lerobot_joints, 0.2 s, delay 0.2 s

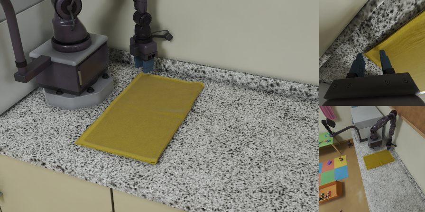R joints -44 40 0 140 -12 0 -5, 174 171 44, 0 0 -100, 87 -49 0, 40. Camera 736 -1014 750, -33 76 -56, 92 39 -1
{"j1.pos": -44.4, "j2.pos": 40.3, "j3.pos": 0.1, "j4.pos": 139.6, "j5.pos": -11.8, "j6.pos": -0.1, "j7.pos": -4.7, "grip.pos": 42}

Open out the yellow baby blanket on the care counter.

{"j1.pos": -46.6, "j2.pos": 45.2, "j3.pos": -1.7, "j4.pos": 139.7, "j5.pos": -15.2, "j6.pos": -5.2, "j7.pos": -8.4, "grip.pos": 42}
